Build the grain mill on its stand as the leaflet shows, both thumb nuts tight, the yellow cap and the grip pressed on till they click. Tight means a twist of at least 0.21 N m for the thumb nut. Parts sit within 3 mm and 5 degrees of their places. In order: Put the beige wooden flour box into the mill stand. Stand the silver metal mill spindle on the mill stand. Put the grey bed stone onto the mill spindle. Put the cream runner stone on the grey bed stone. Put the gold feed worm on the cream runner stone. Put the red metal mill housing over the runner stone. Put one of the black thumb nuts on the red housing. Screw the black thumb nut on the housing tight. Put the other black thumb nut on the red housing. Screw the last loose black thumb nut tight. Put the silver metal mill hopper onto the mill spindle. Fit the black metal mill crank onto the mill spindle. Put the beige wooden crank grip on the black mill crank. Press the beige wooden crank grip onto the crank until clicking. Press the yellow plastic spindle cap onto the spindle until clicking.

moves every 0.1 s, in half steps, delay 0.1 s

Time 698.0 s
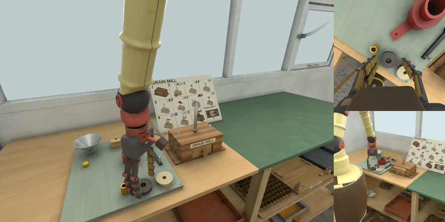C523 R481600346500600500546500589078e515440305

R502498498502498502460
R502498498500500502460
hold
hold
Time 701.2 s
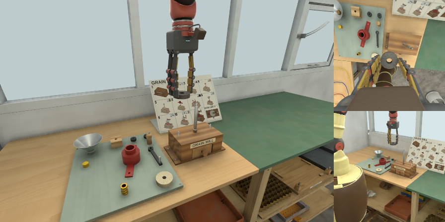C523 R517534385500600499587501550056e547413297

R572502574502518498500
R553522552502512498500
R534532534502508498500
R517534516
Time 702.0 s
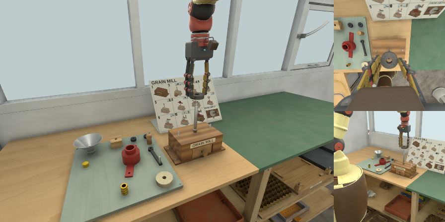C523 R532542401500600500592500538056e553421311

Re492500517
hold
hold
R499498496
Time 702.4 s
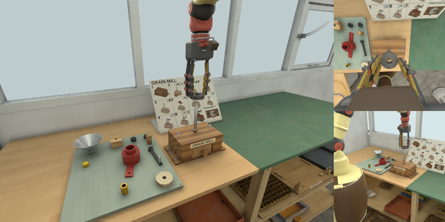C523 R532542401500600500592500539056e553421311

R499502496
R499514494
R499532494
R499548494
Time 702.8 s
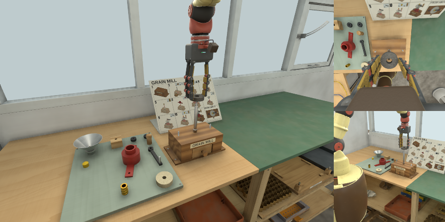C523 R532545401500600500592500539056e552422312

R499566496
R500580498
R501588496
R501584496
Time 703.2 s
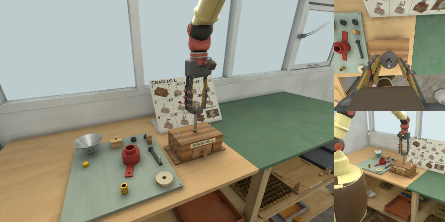C523 R532561401500600500592500538056e551429319

R501572496
R499558496
R499542496
R501528496
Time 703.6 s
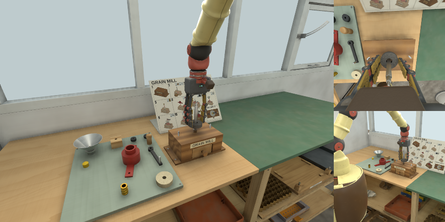C523 R532575401500600500592500538056e550436324

R501518496
R501514496
R501512496
R501512496
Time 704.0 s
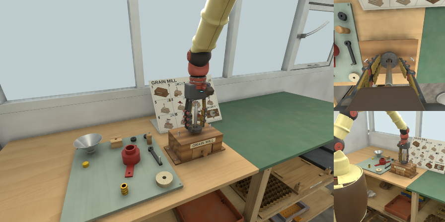C523 R532579401500600500592500538056e549438325

R500506498
R498502498
hold
R501496496
hold
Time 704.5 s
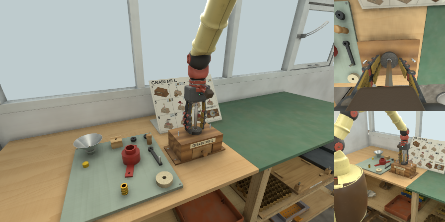C523 R532581401500600500592500538056e549439326

hold
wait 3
R498496498
R497496495
hold
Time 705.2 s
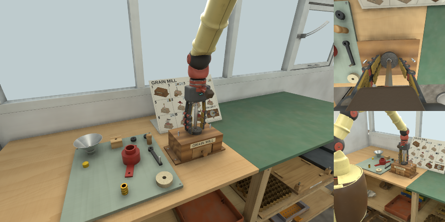C523 R532581401500600500592500538056e549439326

hold
hold
R501496496500500500514
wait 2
R498496498
hold
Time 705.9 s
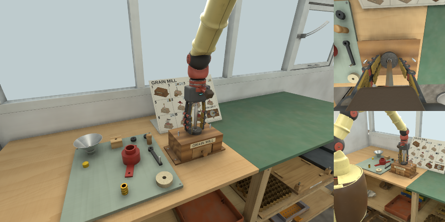C523 R532581401500600500592500538056e549439326

hold
hold
hold
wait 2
R501474496
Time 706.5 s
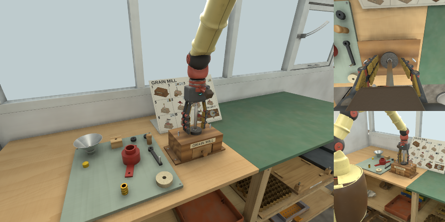C523 R531581401500600500592500538070e549439326

R501448496
R500412498
R501394496500500500508
R500374498
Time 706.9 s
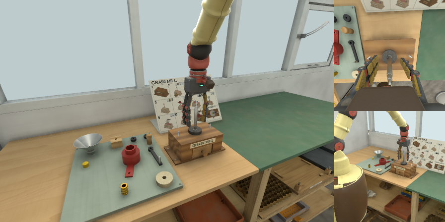C523 R531566401500600501592500539070e550431320

R498368498
R495364493
R489374483
R469414453
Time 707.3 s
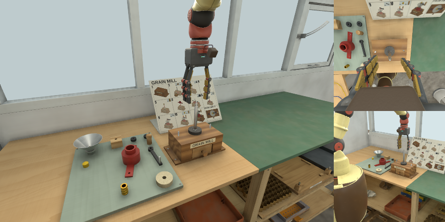C523 R531540399499600501592500539078e552420309

R449466422
R436526407
R437562411
R444586417
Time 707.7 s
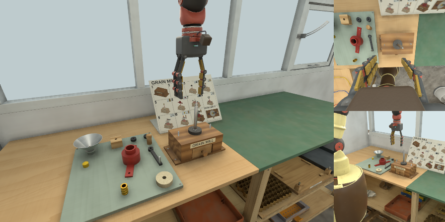C523 R519542383500600501592500539078e548415300

R449592422
R452596425
R454600425
R455602429
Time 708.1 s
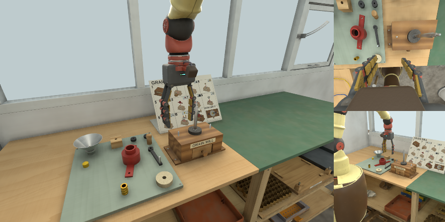C523 R510560370500600500592500538078e543418300

R457602434
R461596441
R467586450
R477570463
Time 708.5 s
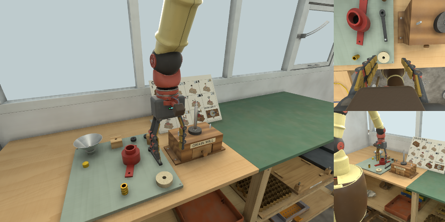C523 R501582357501600500592500538078e532427304

R483556472
R490540481
R494528489
R499516494
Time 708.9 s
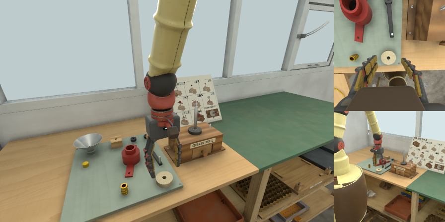C523 R498592353500600500592500538078e527433307

R501510494
hold
hold
hold
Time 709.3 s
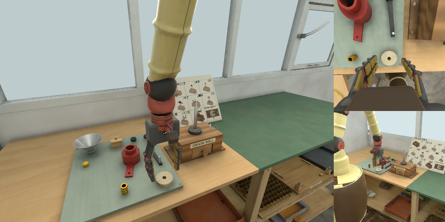C523 R498594352500600500592500538078e527434307

hold
hold
R502498500
hold
hold
R502496498
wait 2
R500514498
R500532498
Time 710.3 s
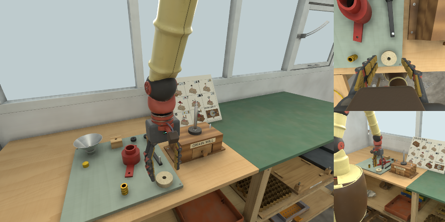C523 R498594352500600500592500538078e527434308

R501536496
R500522498
R500508498
R503502496500500500460
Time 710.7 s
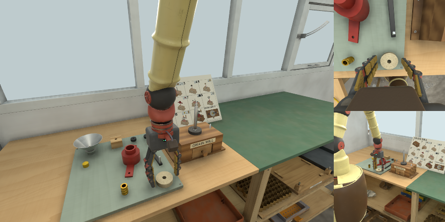C523 R498600352500600500592500538078e525438310

R502500498500500500460
R502498498500500500460
hold
R500498498500500500460
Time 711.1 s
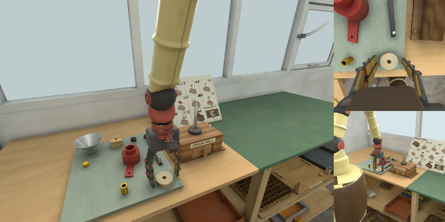C523 R498601352500600500592500538070e525439311

R500498498500500500460
R502498498500500500460
R502496498500500500490
R502496498500500500490
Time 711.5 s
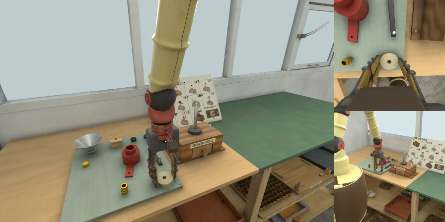C523 R498601352500600500592500538056e525439311

R500496498500500500490
hold
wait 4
R502474498
R502450500
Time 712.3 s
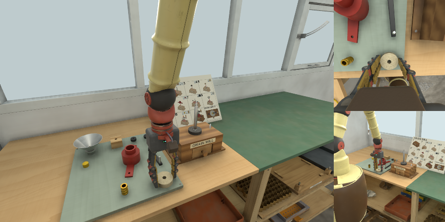C523 R498601352500600500592500538056e525439311

R503418505
R507398507
R511380517
R515376526
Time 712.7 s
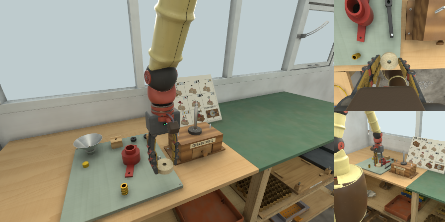C523 R499581354500600500592500539056e531426302

R522378539
R528384551
R536390563
R540396572
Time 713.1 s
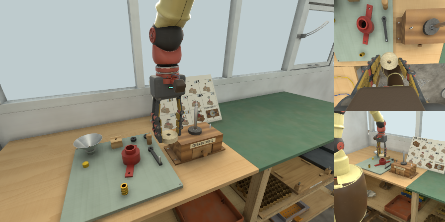C523 R503561361499600500592501539056e538418297

R547406581
R551416588
R554430593
R557438600
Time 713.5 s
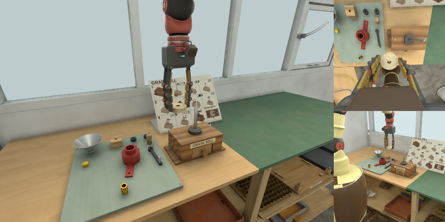C523 R512543378499600499592501539056e545414297

R561456602
R561470602
R551494588
R540512572
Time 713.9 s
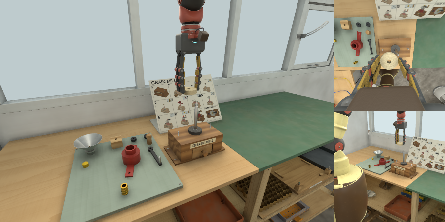C523 R525535402500600499592501539056e550421310

R524526542
R512528519
R504522501
R501512496
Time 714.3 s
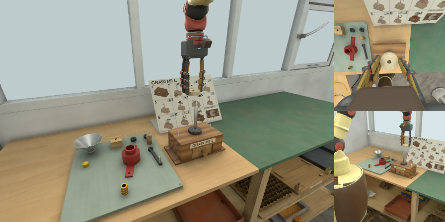C523 R529541408500600499592500539056e551425315

R499504496
hold
hold
hold
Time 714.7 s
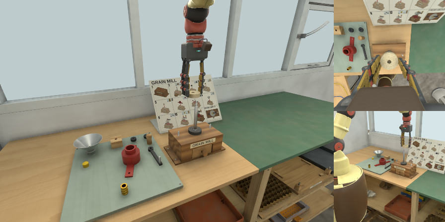C523 R529542408500600500592500539056e551426316

hold
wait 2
R499494494
hold
hold
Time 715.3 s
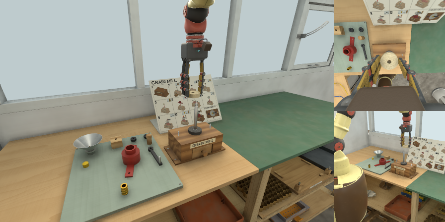C523 R529542408500600500592500539056e551426316

hold
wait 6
R501496494
R502498490
R503498486
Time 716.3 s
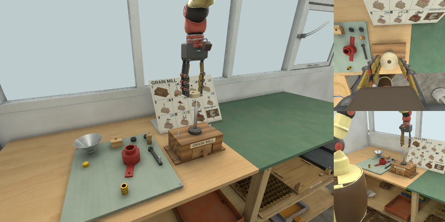C523 R529542407500600500592500539056e551426316

R505498485
R505498487
R505498487
R503498486
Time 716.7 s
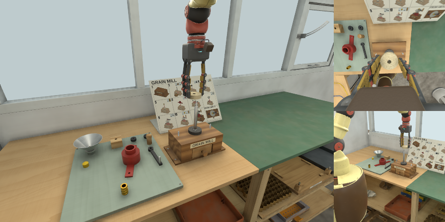C523 R530543405500600500592500538056e551424314

R503498486
R505498485
R505498485
R505498485
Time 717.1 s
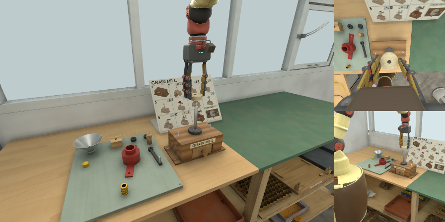C523 R531543403500600500592500538056e551423313

R503500486
R502500488
R502502490
R502504492
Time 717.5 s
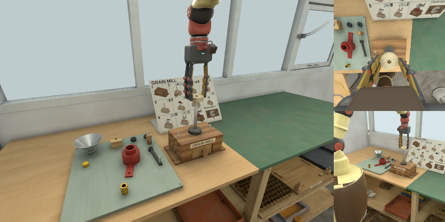C523 R531544401500600500592500538056e552423312

R501508494
R501508496
R501508496
R501508496
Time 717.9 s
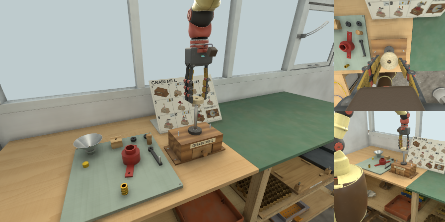C523 R531547401500600500592500538056e552423312

R501508496
R501506496
R499506496
R499508496
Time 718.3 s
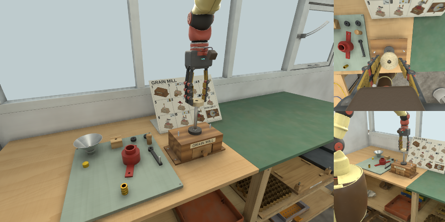C523 R532549401500600500592500538056e552424313

R499508496
R501506496
R501504496
R501502496
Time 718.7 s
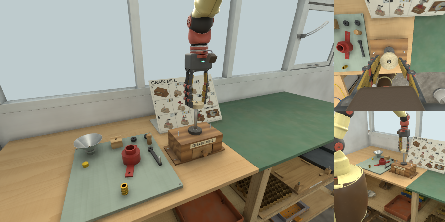C523 R532551401500600500592500538056e552425314

hold
hold
hold
R500516498
R500538498
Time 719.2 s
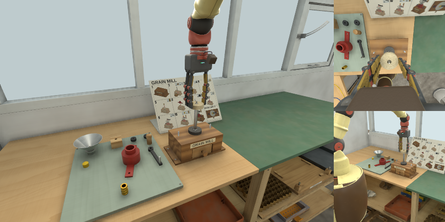C523 R532552401500600500592500538056e551425314

R499564496
R498572498
R499572496
R501564496
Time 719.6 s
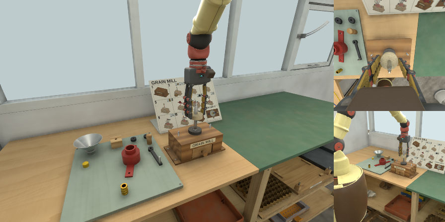C523 R531568401500600499592500538056e550433321

R501546496
R501534496
R499520496
R499512496
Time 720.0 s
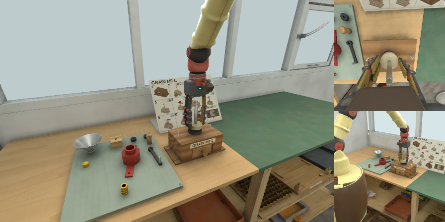C523 R531576401500600500592500538056e549437324

R500504498
R500500498
R500498498
hold
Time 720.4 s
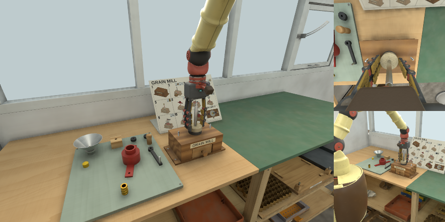C523 R532577401500600500592500538056e549438324

hold
R501496496500500500514
hold
hold
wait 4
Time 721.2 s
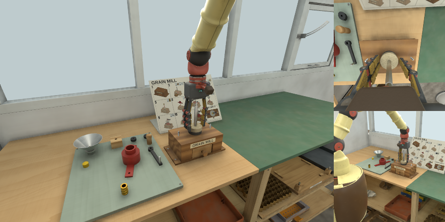C523 R532577401500600500592500538067e549438324

hold
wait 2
R498474498
R498450498
R498416498
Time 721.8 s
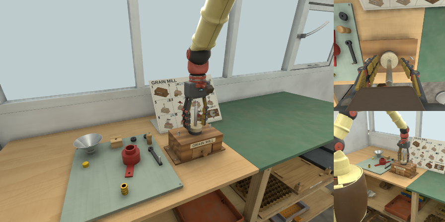C523 R531573401500600500592500538070e550435323

R501398494500500500470
R500378498
R497374493
R473396474
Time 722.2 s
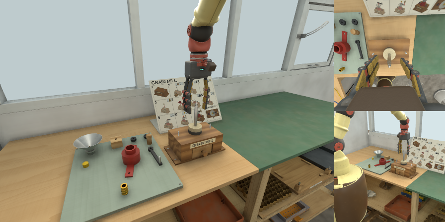C523 R531551400500600501592500539064e552425314

R445428450500502500500
R419470426498504500500
R409498416498506500500
R406520411498508500500
